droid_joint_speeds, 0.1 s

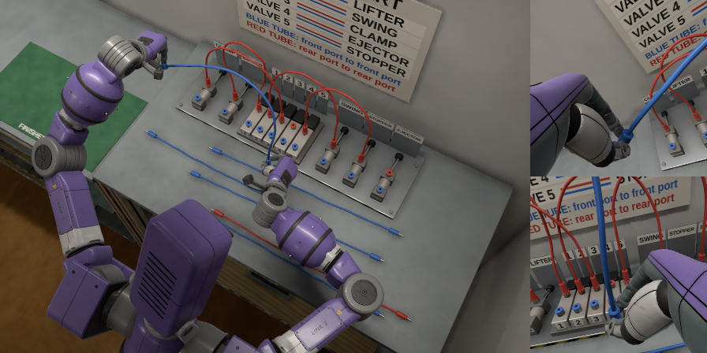R joints 113 29 -83 111 30 -67 125, 597 62 144, 31 65 -69, 93 -35 8, 2, tips 16 34 124, 16 58 126, 6 45 63, -11 43 55. L joints 145 53 -71 76 68 -95 29, 599 372 365, 9 7 -99, -97 -23 -11, 1, tips 14 -36 124, 15 -59 126, 7 -46 62, -11 -43 56. Torso joints 359. Base. Camera 16 -322 1482, 36 25 -90, 52 -86 -3

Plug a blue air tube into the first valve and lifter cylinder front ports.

[0.00, -0.08, 0.03, -0.04, 0.04, -0.16, 0.09, 1.00, 0.000, 0.000, 0.000, 0.000, 0.000, 0.000, 0.000, 0.000, 0.000, 0.000, 0.000, 0.000, -0.54, 0.44, 0.18, 0.62, 0.18, 0.44, 0.70, 1.00, 0.004, -0.018, -0.002, 0.013, 0.020, -0.012, 0.000, 0.000, 0.000, 0.000, 0.000, 0.000, 0.000, 0.000, 0.000, 0.00]
